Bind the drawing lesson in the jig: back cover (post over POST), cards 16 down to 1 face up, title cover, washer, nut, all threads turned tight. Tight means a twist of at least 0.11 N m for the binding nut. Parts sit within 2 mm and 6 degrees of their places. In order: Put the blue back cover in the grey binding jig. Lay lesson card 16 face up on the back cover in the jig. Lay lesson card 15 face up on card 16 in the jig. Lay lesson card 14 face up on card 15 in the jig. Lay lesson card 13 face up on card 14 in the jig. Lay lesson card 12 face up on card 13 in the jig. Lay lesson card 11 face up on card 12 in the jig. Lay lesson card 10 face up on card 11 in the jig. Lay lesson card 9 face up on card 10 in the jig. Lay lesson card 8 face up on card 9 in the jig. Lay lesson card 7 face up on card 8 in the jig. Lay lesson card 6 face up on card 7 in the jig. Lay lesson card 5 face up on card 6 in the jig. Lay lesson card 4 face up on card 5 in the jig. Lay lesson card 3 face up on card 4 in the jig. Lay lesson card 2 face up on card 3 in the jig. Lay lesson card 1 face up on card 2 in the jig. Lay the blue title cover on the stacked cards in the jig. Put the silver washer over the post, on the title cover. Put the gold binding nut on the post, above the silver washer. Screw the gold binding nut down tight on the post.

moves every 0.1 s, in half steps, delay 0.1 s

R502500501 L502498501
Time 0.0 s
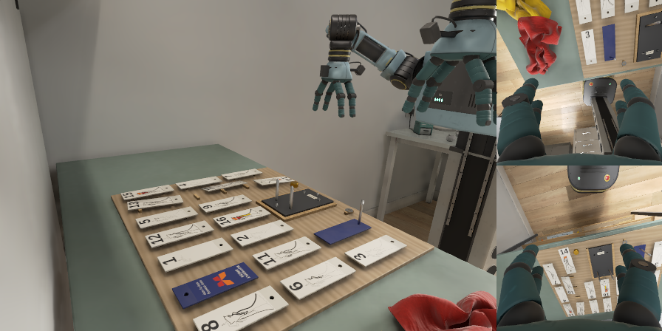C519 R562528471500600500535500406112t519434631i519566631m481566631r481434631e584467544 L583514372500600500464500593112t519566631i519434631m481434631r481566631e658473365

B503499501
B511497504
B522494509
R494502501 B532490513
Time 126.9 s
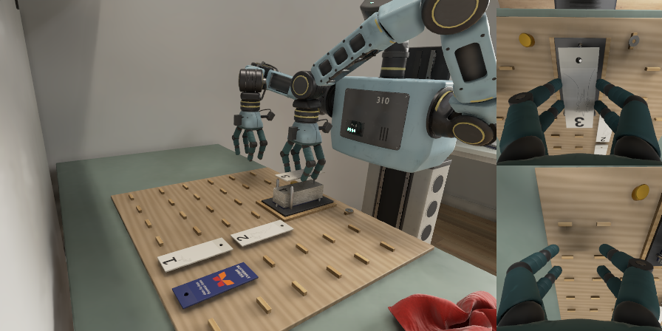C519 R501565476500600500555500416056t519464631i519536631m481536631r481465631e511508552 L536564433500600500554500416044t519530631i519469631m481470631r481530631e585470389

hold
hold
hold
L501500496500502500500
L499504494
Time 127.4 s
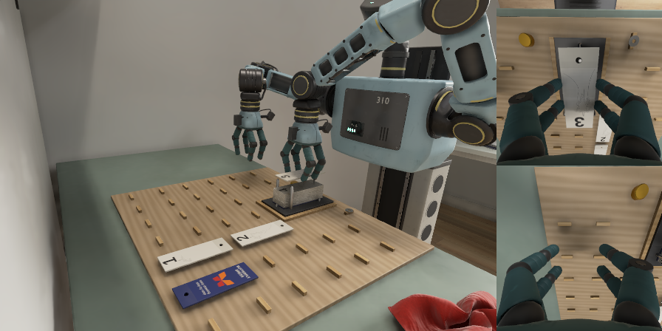C519 R501564476500600500555500416056t519464631i519536631m481536631r481465631e510507551 L536564433500600500554500416044t519530631i519469631m481470631r481530631e585470389

L499508494
L502512497500502500500
L503516499
L503518499
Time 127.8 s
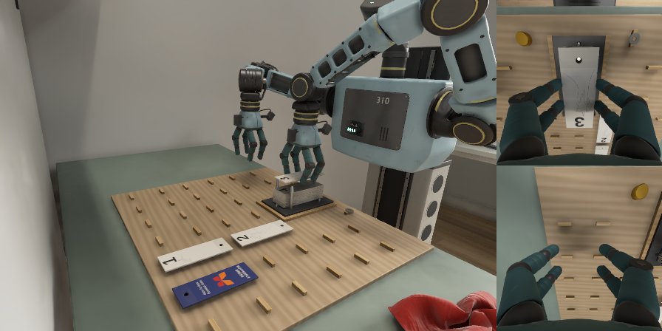C519 R501565476500600500555500416056t519464631i519536631m481536631r481465631e510507551 L535566432500600500553500415044t519530631i519469631m481470631r481530631e584470389

L503514499
hold
hold
hold
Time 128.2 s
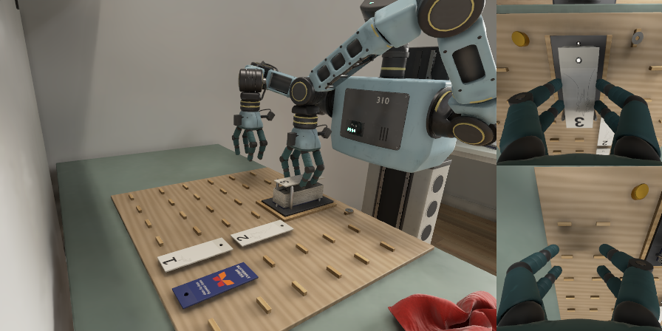C519 R501565476500600500555500416056t519464631i519536631m481536631r481465631e510507551 L535568432500600500553500415044t519530631i519469631m481470631r481530631e583471389

L503500499
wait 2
L503506499
L503514499
L503520499
L503520499t500497499i500506499m500506499r500495499e493502514
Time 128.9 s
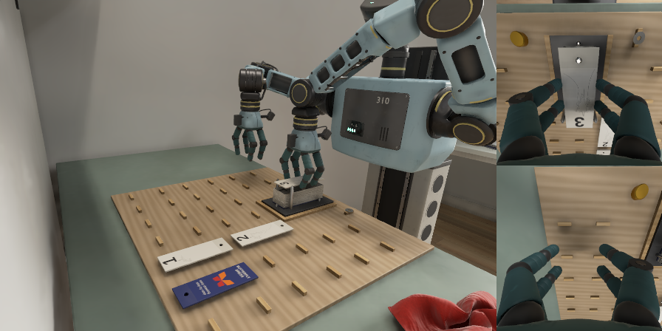C519 R501564476500600500555500416056t519464631i519536631m481536631r481465631e510507551 L535569432500600500553500415044t519530631i519469631m481470631r481530631e583471389

L503516499t500499500i500502500m500502500r500498500e494500515
L503510499t500501500i500499500m500499500r500501500
L503506499t500503500i500497500m500497500r500503500
L501500498t500505500i500495500m500495500r500505500
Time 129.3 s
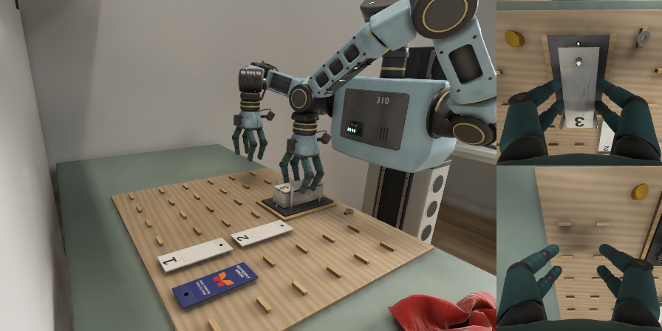C519 R501564476500600500555500416056t519464631i519536631m481536631r481465631e510507551 L535572432500600500553500415047t519531631i519468631m481469631r481531631e582472391

L501490498
L501476498
L497454491m500498500
L490440479t500501500
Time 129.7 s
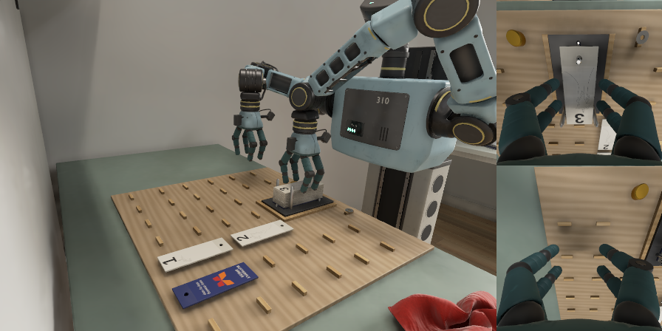C519 R501565476500600500555500416056t519464631i519536631m481536631r481465631e510507551 L535570432500600500553500415055t519535631i519464631m481465631r481535631e582471391

L472446449
L454464419500498500500
L438484396
L431500385
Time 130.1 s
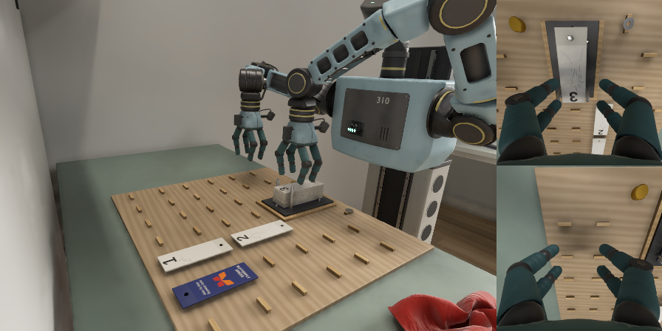C519 R501564476500600500555500416056t519464631i519536631m481536631r481465631e510507551 L530562424500600500553500415056t519536631i519464631m481464631r481536631e586470386

L431518385
L433534386
L439548392
L444556398499498502500
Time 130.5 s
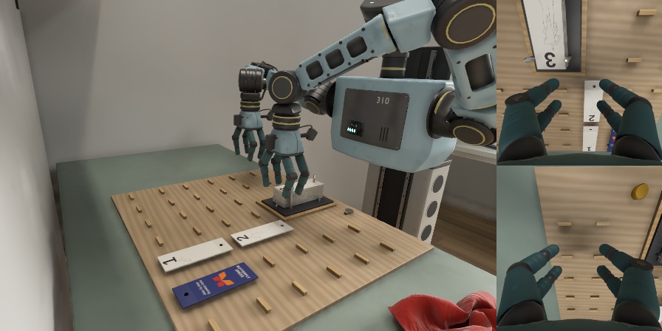C519 R501564476500600500555500416056t519464631i519536631m481536631r481465631e511507551 L519565407501600501554500416056t519536631i519464631m481464631r481536631e583476379

L453552414
L462544432e477550474
L474530453e483542476
L486520471e489532480
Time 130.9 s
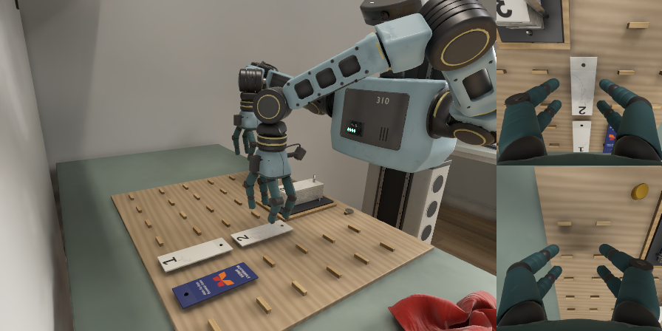C519 R501564476500600500555500416056t519464631i519536631m481536631r481465631e511508551 L512573394501600501554500416056t519536631i519464631m481464631r481536631e579484374

L494510484e495520487
hold
hold
hold
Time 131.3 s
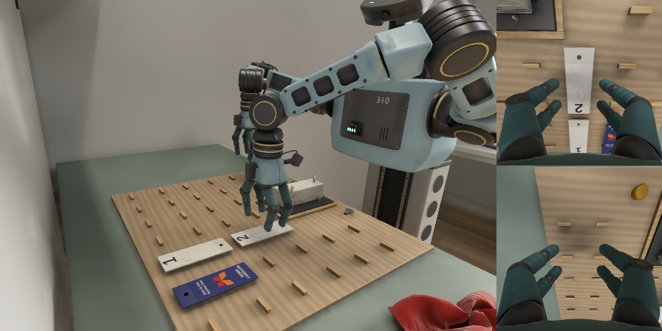C519 R501564476500600500555500416056t519464631i519536631m481536631r481465631e511507552 L510575391500600500554500416056t519536631i519464631m481464631r481536631e578488372

hold
L502506501
L500516500
L500532500
L501544498
L501544498
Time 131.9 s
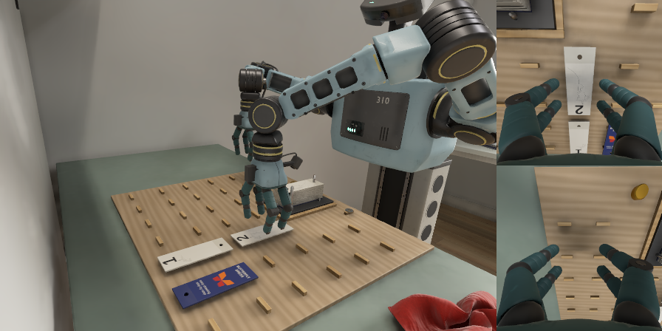C519 R501564476500600500555500416056t519464631i519536631m481536631r481465631e511507551 L510577391500600500554500416056t519536631i519464631m481464631r481536631e577489372

L503536499t500495500i500505500m500505500r500495500
L503522499
L503514499t500495500i500505500m500505500r500495500
Lt500495500i500505500m500505500r500495500
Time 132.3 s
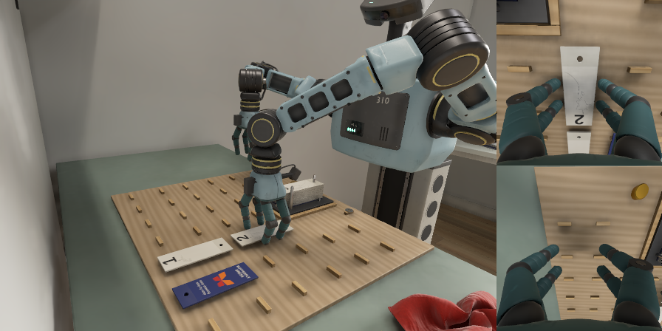C519 R501565476500600500555500416056t519464631i519536631m481536631r481465631e511507551 L510583391500600500555500416050t519532631i519467631m481467631r481533631e575492372

Lt500499500i500501500m500501500r500499500
Lt500497500i500506499m500506499r500494499
L503498499t500496499i500509498m500509498r500492498
L503488499
